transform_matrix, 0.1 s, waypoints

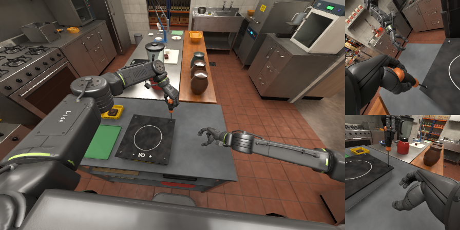R 417 -118 172, -10 51 -85, 98 21 1, 44, tips 13 11 105, 20 68 105, 6 68 105, -8 34 55, -18 33 50. L 572 60 253, 0 1 -100, 47 88 1, 26, tips 14 -19 104, 20 -57 105, 6 -58 105, -9 -36 47, -18 -35 43. Base. Head 6 52. Camera 130 7 721, 62 6 -78, 10 -99 0
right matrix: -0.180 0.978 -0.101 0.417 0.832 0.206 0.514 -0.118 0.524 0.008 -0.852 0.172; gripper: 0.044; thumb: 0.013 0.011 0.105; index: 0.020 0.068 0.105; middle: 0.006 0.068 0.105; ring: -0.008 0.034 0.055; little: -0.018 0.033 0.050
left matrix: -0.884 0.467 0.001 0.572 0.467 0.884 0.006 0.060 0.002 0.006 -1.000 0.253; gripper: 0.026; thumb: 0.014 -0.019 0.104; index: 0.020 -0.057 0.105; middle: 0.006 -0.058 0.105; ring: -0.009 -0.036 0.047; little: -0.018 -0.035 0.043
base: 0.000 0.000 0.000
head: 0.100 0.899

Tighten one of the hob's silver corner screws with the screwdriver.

right matrix: -0.180 0.978 -0.101 0.417 0.832 0.206 0.515 -0.118 0.525 0.008 -0.851 0.172; gripper: 0.045; thumb: 0.012 0.011 0.105; ring: -0.008 0.034 0.054
left matrix: -0.935 0.356 0.000 0.573 0.356 0.935 -0.002 0.059 -0.001 -0.002 -1.000 0.260; gripper: 0.012; thumb: 0.015 -0.039 0.098; index: 0.019 -0.047 0.102; middle: 0.006 -0.049 0.102; ring: -0.009 -0.036 0.046; little: -0.018 -0.034 0.043
base: 0.000 -0.001 0.000
